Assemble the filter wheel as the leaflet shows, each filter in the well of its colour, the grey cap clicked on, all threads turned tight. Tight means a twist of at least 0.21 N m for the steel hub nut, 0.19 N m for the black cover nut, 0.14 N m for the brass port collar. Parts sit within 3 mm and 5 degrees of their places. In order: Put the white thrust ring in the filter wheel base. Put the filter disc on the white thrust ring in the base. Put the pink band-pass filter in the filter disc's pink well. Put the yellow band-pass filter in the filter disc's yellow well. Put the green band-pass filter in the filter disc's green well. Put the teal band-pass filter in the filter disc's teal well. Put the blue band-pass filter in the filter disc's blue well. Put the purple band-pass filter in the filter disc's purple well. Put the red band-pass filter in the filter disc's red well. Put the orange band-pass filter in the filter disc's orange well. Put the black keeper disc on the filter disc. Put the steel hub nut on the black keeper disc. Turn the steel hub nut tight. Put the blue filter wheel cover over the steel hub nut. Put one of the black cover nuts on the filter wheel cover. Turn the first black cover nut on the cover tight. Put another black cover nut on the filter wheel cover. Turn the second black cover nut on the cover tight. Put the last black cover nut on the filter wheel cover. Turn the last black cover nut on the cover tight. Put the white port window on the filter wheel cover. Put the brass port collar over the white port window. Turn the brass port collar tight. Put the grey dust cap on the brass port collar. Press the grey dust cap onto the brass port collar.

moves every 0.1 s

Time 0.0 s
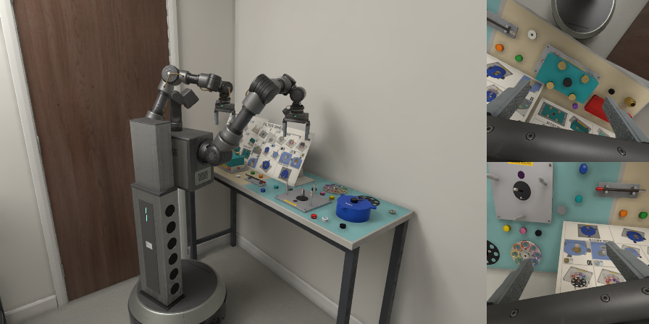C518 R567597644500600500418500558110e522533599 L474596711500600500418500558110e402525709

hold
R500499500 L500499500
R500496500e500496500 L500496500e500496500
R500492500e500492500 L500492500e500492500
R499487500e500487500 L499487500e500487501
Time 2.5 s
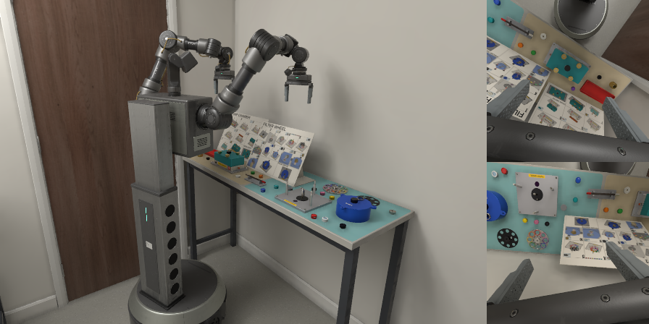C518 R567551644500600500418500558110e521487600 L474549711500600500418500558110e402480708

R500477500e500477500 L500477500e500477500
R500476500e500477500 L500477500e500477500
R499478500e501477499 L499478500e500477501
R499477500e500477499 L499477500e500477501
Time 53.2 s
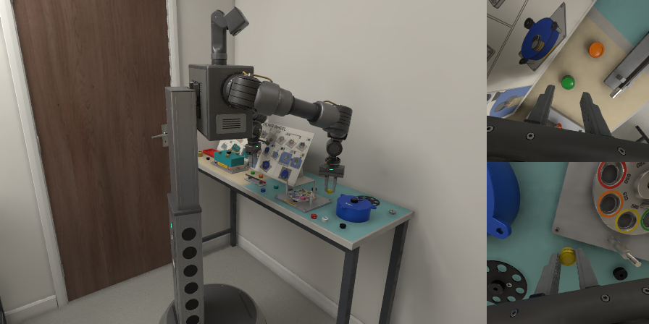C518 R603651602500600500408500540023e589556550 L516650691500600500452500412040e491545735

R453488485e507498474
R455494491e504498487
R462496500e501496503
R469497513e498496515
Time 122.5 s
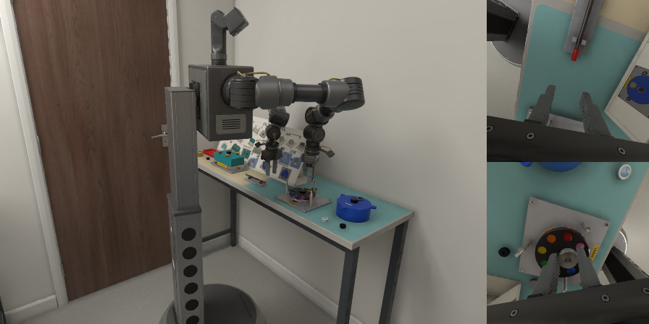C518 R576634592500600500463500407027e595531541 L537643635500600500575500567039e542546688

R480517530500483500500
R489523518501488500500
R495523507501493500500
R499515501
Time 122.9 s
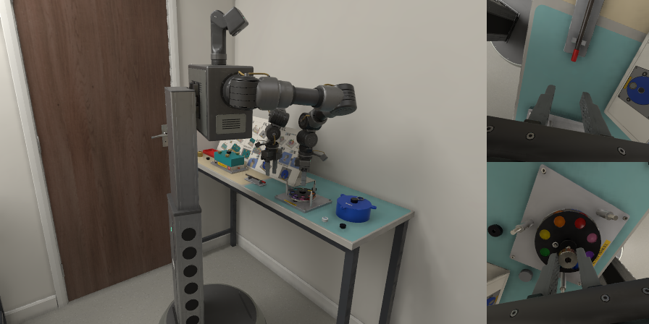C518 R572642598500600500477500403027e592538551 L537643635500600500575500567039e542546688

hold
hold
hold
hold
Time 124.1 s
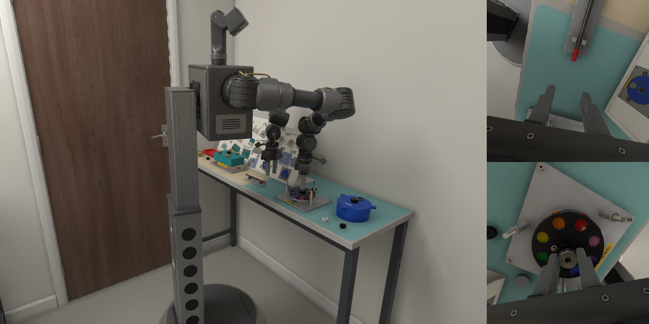C518 R572646598500600499477499403027e592541553 L537643635500600500575500567039e542546688

R500504500
hold
hold
R499501500500521500500
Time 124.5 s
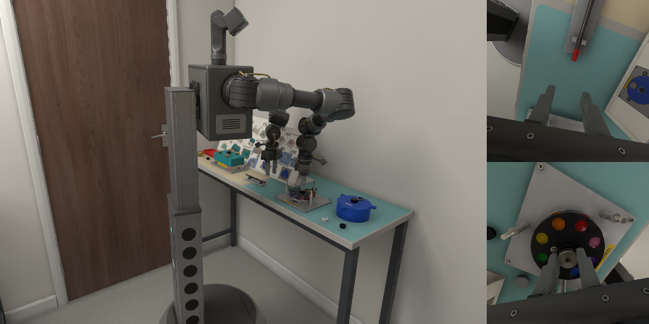C518 R572647598500600499476499403027e592542553 L537643635500600500575500567039e542546688

R499501500500542500500e500509495
R499501500500555499500
R499500500500557499500
R499500500500557500500
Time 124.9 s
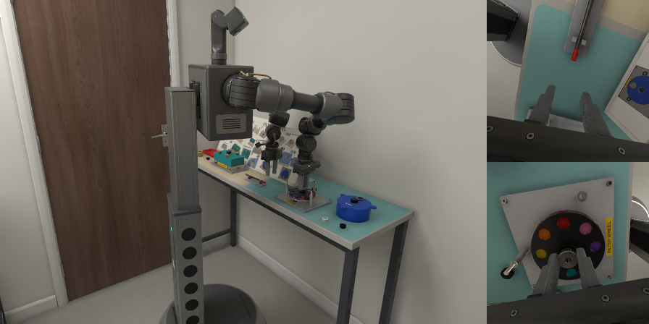C518 R572647598500600499419500442027e592546550 L537643635500600500575500567039e542546688

R499500500500558500500e499513494
R499500500500558500500
R500500500500557499500
R500500500500557499500e499510494
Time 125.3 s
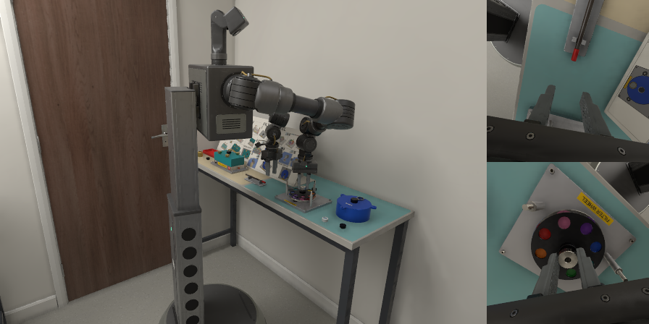C518 R572647598500600499401500514027e591551548 L537643635500600500575500567039e542546688

R500500500500557499500e500501500
R500500500500557499500e500499500
R500500500500554499500
R500500500500536499500
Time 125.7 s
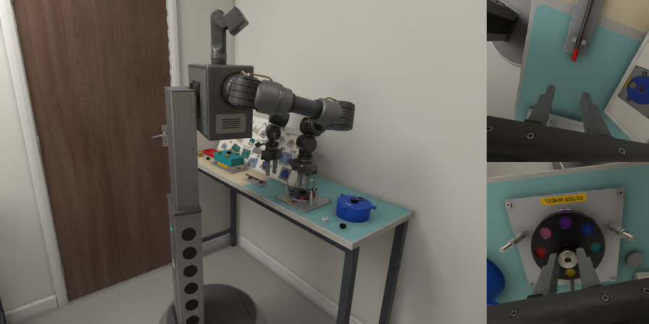C518 R572647598500600500436500577027e591552547 L537643635500600500575500567039e542546688

hold
hold
hold
R500500500500478500510
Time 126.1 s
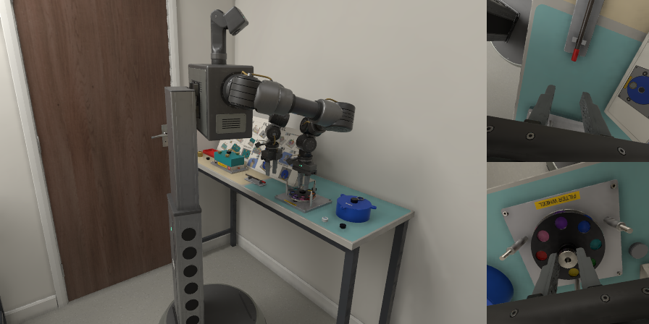C518 R572647598500600500440500580027e591553546 L537643635500600500575500567039e542546688

R500500500500455500508e502488506
R500500500500441500500
R500500501500439501500
R499499501500439501500
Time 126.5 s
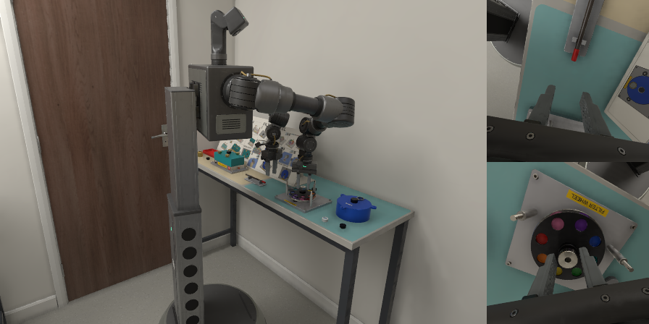C518 R572647598500600500401500516035e592549548 L537643635500600500575500567039e542546688

R500499500500439500500e500485510
R499499499500439500500
R500500499500438500500
R500500500500439501500e500487507
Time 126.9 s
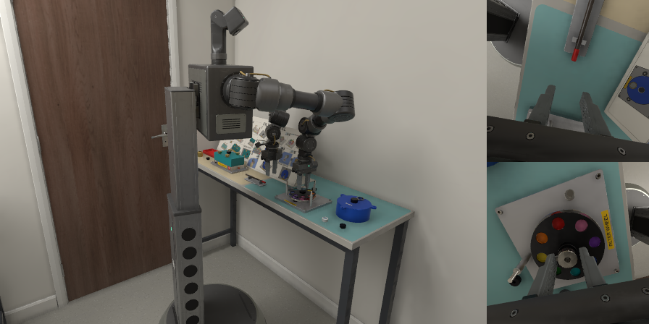C518 R572647598500600500421500439035e592544551 L537643635500600500575500567039e542546688

R500500500500439501500
R500500500500440500500e499483510
R500500500500439500500e499492506
R500499500500439500500
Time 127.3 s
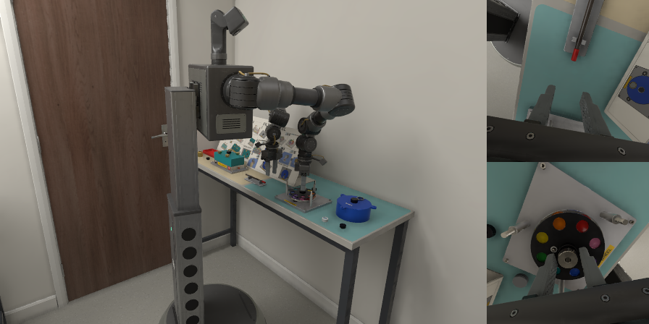C518 R572647598500600499490499400035e591539555 L537643635500600500575500567039e542546688

R500500500500439501500e500500500
R500500500500439501500e500500500
R500500500500439501500
R500499500501439500500e500500500
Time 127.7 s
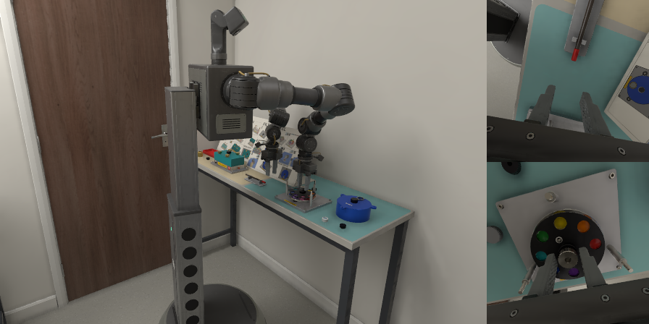C518 R572647598500600499566500425035e591538555 L537643635500600500575500567039e542546688

R500499500501440500500e500502499
R499500500500439500500e501504496
R500500500500439501500
R500501500500438501500e500503499
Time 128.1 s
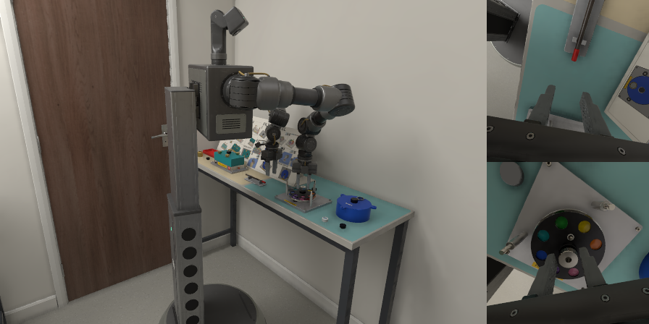C518 R572647598500600500600500496035e591539555 L537643635500600500575500567039e542546688

R501500500500439501500
R500500499500440500500e500503499
R500499500500440500500
R499500500500438500500e500503499
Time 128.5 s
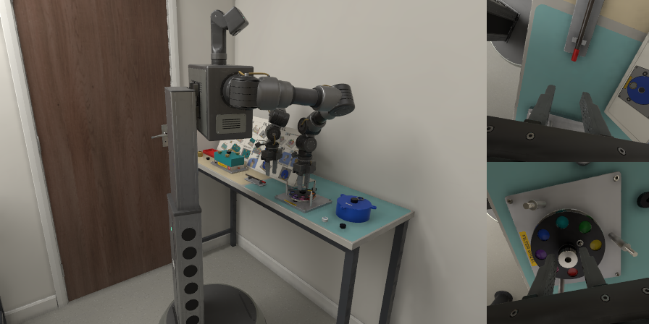C518 R572647598500600499572500570035e591539555 L537643635500600500575500567039e542546689

R500499501500439501500
R500500500500439501500
R500500500500446501481
R499500499500484500500
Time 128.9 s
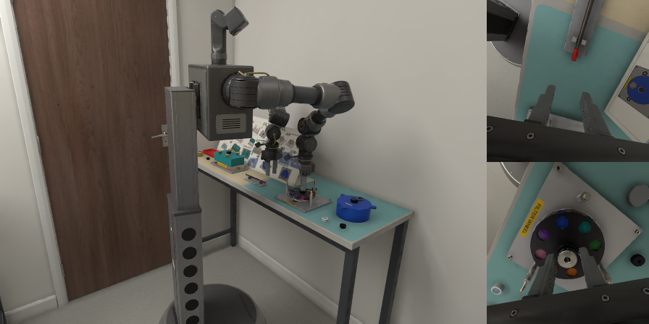C518 R572647598500600499505501600035e591536557 L537643635500600500575500567039e542546689

R499500500500527500500
R500500500500555500500
R500500500500561500500
R500500500500562499500
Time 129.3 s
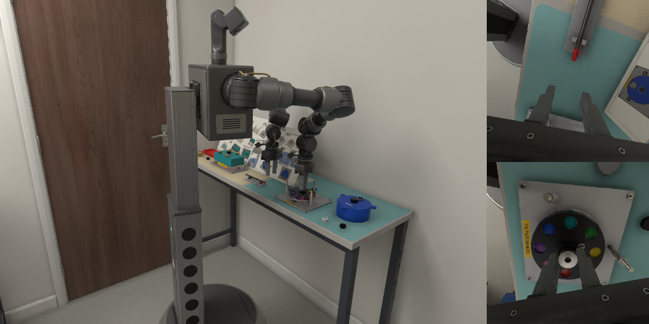C518 R572647598500600499567501575027e591540554 L537643635500600500575500567039e542546689

R500500500500563499500
R500500500500562499500
R500500500500562499500
R500500500500561499500
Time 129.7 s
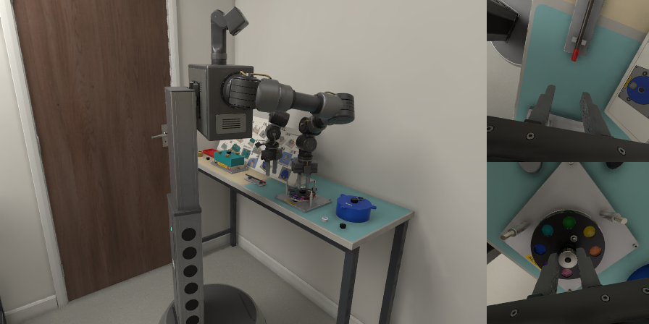C518 R572647598500600499600500501027e592546550 L537643635500600500575500567039e542546689

R500500500500562499500
R500501500500562499500
R499501500500561499500e499511495
R499501500500562499500e500504497
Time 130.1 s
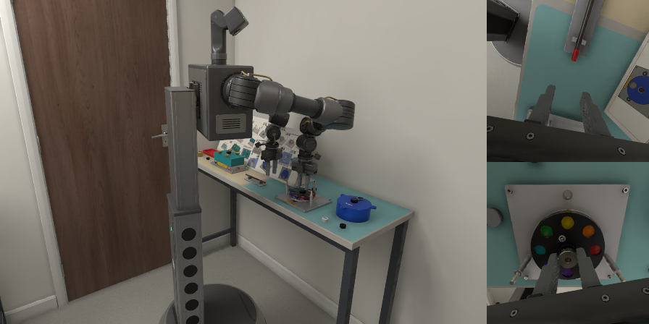C518 R572647598500600500569500427027e591551547 L537643635500600500575500567039e542546689

R499501500500562499500e500500500
R499501500500562500500
R499501500500562500500e500499501
R499501500500562500500
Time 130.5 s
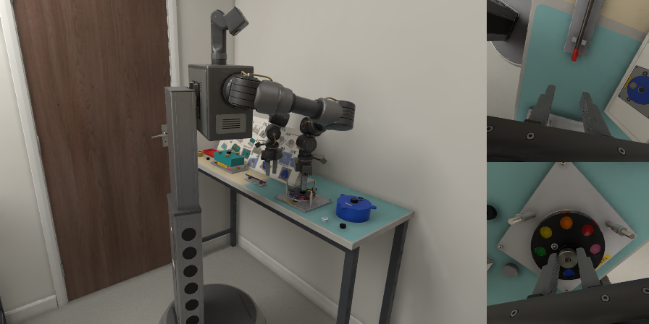C518 R572647598500600500493500400027e591552547 L537643635500600500575500567039e542546688

R499501500499562500500e500498502
R499501500500563500500e500499501
R499501500500562500500
R499501500500562500500e500499501
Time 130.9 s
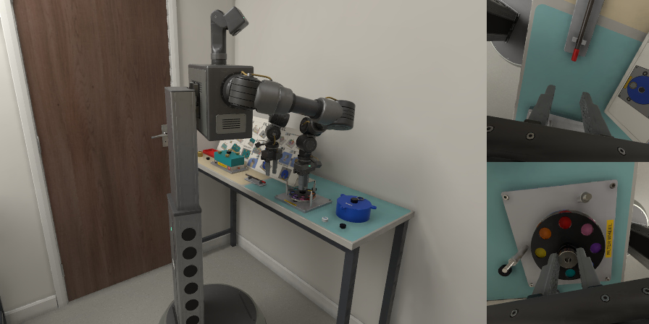C518 R572647598500600500421500438027e591552547 L537643635500600500575500567039e542546688

R499501500500562500500
R499501500500562500500e500498502
R500501500500562500500e500501500
R500501500499562500500e499502502
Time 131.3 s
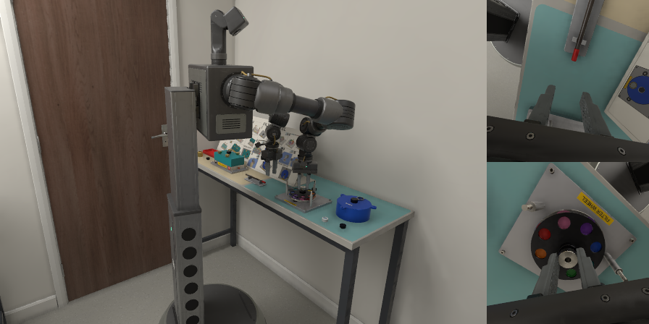C518 R572647598500600500401500516027e591551547 L537643635500600500575500567039e542546689

R500501500499563500500e499502502
R500501500500562499500
R500501501500559499500e499506498
R500501500500539499500
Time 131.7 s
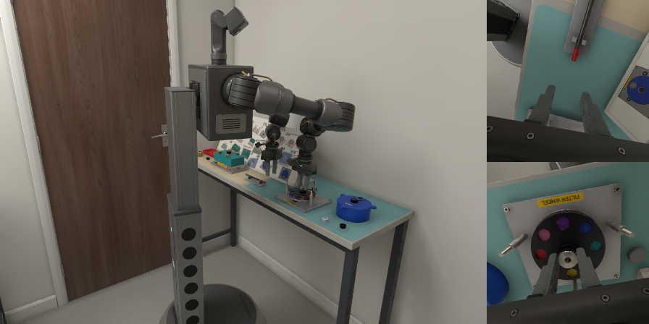C518 R572647598500600500442500582027e591553547 L537643635500600500575500567039e542546689

R500501500500518500500
hold
hold
hold
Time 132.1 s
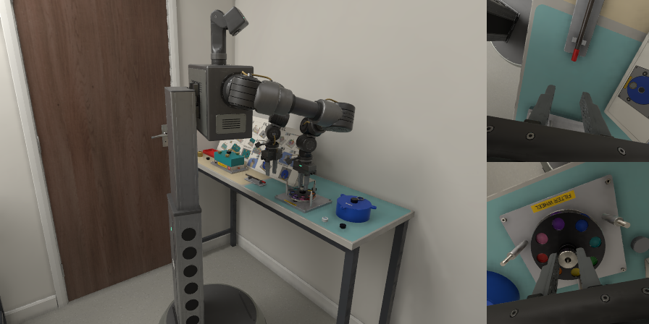C518 R572647598500600500449500586027e591554546 L537643635500600500575500567039e542546689

R500501500500476500510
R500501500500453500508
R500501500500439500500e502486506
R500500501500438501500
